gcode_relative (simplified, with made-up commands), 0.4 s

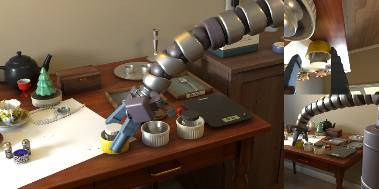R 766 487 779, 45 30 -84, -55 83 0, 116. Camera 260 1606 1515, 32 -85 -42, -94 -34 -3

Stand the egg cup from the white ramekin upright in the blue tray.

G91 G1 X-2.7 Y4.2 Z41.2
